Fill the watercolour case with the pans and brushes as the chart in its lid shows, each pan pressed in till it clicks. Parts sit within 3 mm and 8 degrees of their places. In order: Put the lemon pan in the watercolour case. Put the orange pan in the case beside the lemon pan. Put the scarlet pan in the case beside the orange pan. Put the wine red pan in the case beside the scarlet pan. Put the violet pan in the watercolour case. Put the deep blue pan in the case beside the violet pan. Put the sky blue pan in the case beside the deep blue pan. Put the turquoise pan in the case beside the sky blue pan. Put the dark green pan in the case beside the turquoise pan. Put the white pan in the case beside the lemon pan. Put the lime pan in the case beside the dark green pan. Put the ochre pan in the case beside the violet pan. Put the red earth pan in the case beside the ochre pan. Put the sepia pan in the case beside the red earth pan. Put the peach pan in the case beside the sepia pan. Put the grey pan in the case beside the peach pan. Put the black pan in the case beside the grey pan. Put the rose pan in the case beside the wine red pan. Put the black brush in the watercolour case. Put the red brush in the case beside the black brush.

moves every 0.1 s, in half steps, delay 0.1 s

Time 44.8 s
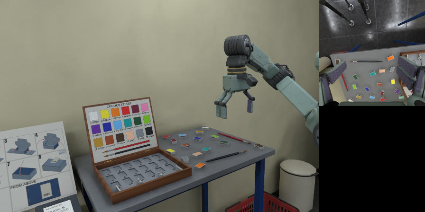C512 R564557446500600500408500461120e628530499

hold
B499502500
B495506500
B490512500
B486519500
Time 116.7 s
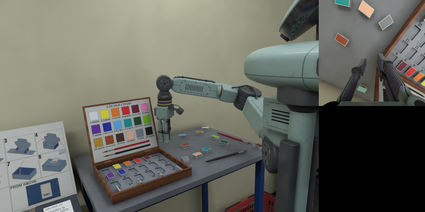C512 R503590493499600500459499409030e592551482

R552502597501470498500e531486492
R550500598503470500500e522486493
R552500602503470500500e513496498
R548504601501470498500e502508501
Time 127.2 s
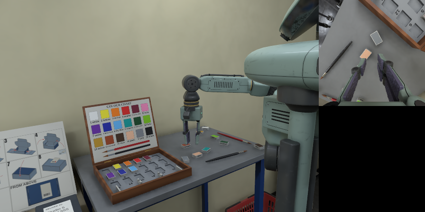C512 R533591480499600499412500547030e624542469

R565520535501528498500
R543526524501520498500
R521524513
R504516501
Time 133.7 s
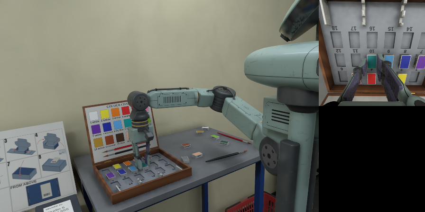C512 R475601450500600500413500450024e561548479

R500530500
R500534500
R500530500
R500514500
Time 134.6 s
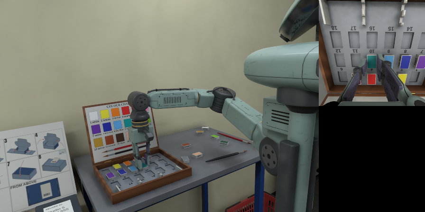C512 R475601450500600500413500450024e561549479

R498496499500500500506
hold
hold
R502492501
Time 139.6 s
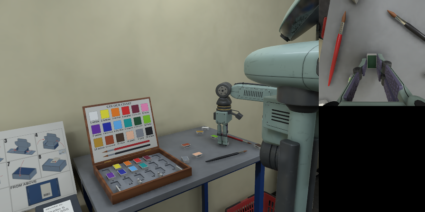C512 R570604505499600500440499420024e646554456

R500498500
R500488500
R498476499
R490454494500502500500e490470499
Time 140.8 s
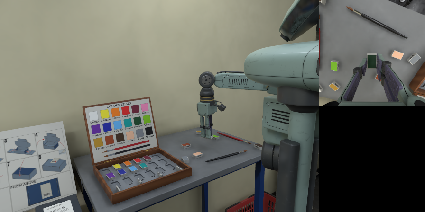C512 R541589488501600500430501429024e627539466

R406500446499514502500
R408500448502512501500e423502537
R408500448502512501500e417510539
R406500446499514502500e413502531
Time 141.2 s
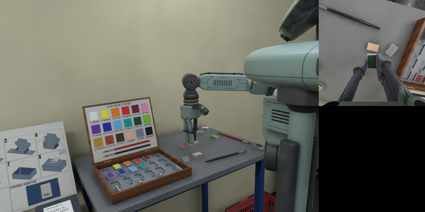C512 R523590478500600500424501435024e610540474

R408500448499514502500e409490520
R409500446500512500500e404508523
R406500446500512500500e399510519
R408502448499512502500e403498506
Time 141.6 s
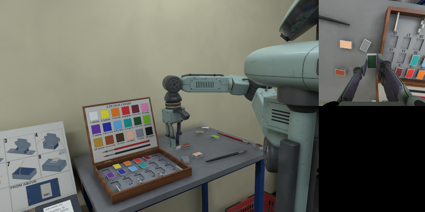C512 R501590465501600500417501444024e589541479

R412506449500512503500e409490496
R430518459500510503500e430498496
R451530471502508501500
R476530488
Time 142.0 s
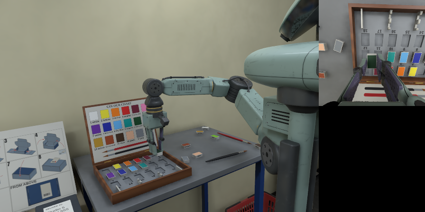C512 R487592457501600500413500450024e573540478

R494524498
R500516500
R500510500
hold
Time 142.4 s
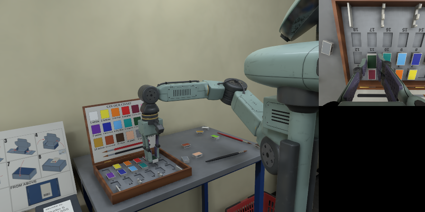C512 R485597456500600500413500451024e572542479

hold
hold
R500508503
R500516503
R500520500
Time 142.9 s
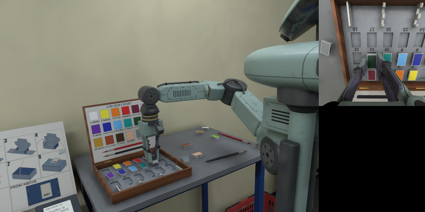C512 R485598456500600500413500451024e572542479

R500516500
R500516500
R500516500
R500522500
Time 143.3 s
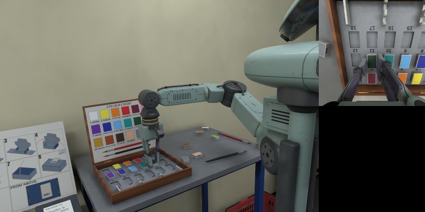C512 R485601456500600500413500451024e572544480

R500532500
R500532500e500508503
R500530500e502504501
R502514501e500500500
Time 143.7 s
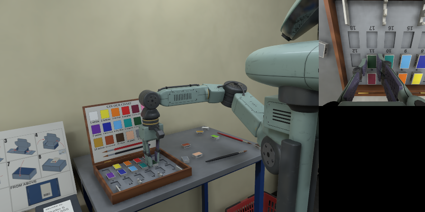C512 R485601456499600500413500451024e572544480

R502500501e503498500
R502496501e501496498
R500494500
hold
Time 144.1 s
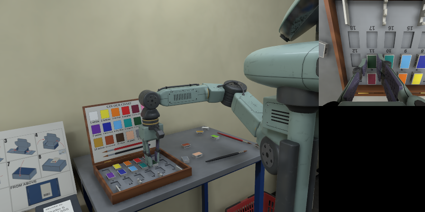C512 R485601456500600500413500451024e572543479

hold
hold
R500494500498500499510
R500496500498500499506
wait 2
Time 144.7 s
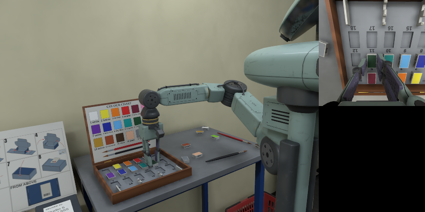C512 R485601456500600500413500451030e572543479

R500494500
R500480500
R509466511500498500500
R522456532500494500500
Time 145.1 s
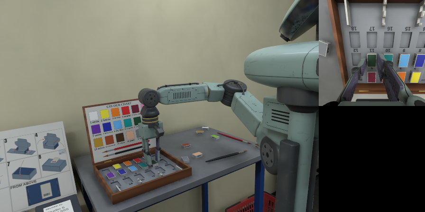C512 R485598456500600500413500450030e573542479

R540460558500490500500
R554476578500486500500e563502504
R561492589500484500500e567510505
R563498593500484500500e566516503
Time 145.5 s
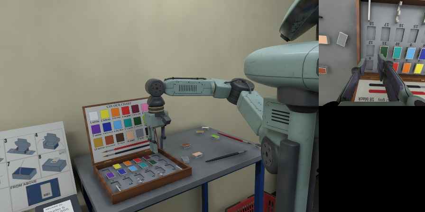C512 R494591469500600500417500443030e585542480

R564500594500484500500e561520502
R565502593501484498500e557522501
R562500590501484498500e548518499
R563500593501484498500e545516496
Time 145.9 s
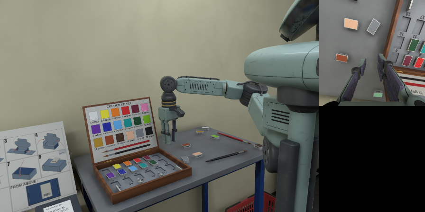C512 R509591492500600499426499433030e597547480

R563500593501484498500e541514495
R564502594501484498500e535514496
R564502594501484498500e529512496
R564500591500484500500e523514498
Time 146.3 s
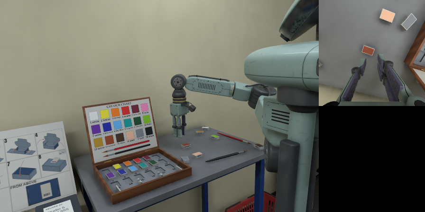C512 R521591509500600499433500426030e605550479

R564500591502484501500e517510499
R562502590503484500500e508504499
R564500594503484500500e502504501
R561498592501484498500e492504503
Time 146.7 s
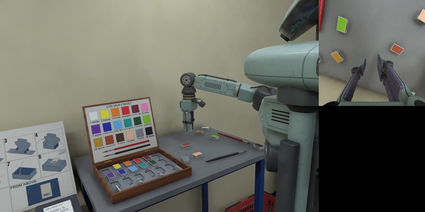C512 R535591529500600499442499418030e607552479

R564500594501484498500e485504505
R563502593501482498500e476504506
R563502593503482500500e465502510
R561502594503484500500e448500511
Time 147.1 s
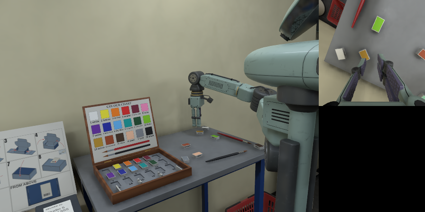C512 R549591549500600499453499412030e602553481

R553510582503486500500e441500513
R541520566503488500500
R526524543503492500500
R510522522
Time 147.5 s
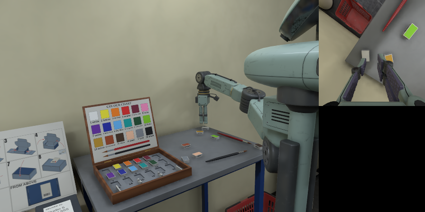C512 R560594565499600499462499408030e590554483

R500514506
R497510500
hold
hold
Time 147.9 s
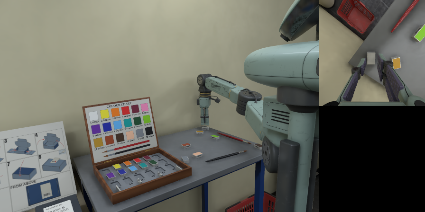C512 R560597566500600500462500407030e591556483

hold
hold
R499514504500500500506
R498528506
R497532503
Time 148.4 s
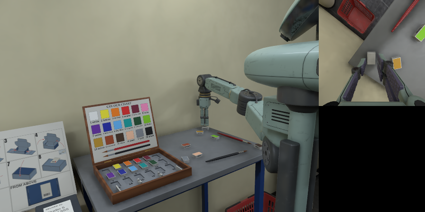C512 R560599567500600500462500407031e590557484

R500526500
R500514500
R500506500
hold
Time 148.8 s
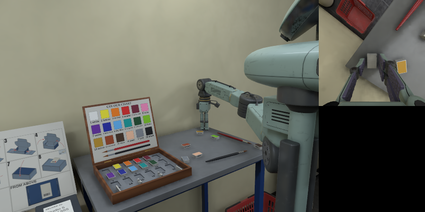C512 R560604567500600500462500407036e592559484

hold
R500500500500500500478
hold
hold
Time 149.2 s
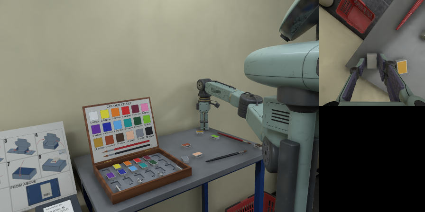C512 R560604567500600500462500407032e592559484

hold
hold
hold
hold
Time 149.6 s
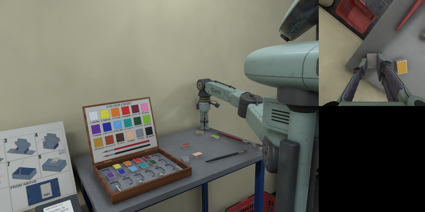C512 R560604567500600500462500407024e592559484

hold
R500498500
R500488500
R498476496
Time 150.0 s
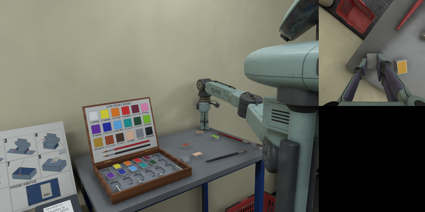C512 R560603567500600500462500407024e592559484

R491458479500502500500
R482446456500504500500
R469446434498506499500e554472483
R456456423498508499500e547474485
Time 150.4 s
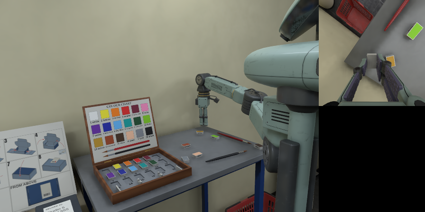C512 R556593558500600500460501408024e599554482

R442470414497510500500e537482487
R436486411497512500500e525490492
R434494414497512500500e515496495
R431496412497512500500e508496497
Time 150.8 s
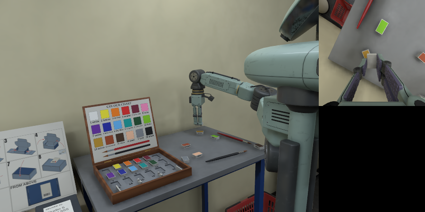C512 R543589540501600500453501412024e606551479

R431498412497512500500e501496498
R434500414499512502500e493496502
R432500413499510502500e487496502
R433500412497510500500e482494503
